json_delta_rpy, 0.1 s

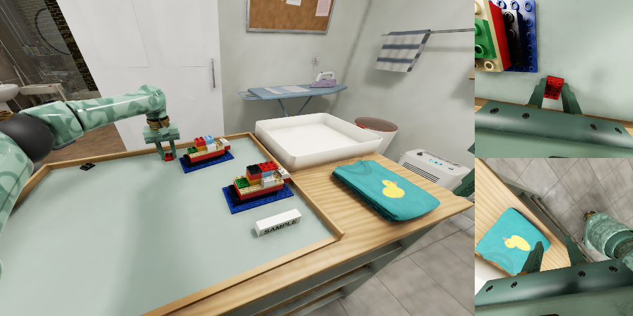R 557 -318 137, 0 -1 -100, -99 -16 0, 42. L 607 453 26, 0 0 -100, -62 78 1, 31. Base. Head 20 35. Camera 224 30 369, 77 28 -57, 34 -94 0

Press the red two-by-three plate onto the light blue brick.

{"left": {"position": {"x": -0.1, "y": -0.5, "z": 16.5}, "rotation": {"roll": 0.0, "pitch": 0.0, "yaw": -2.9}, "grip": 0.00}}
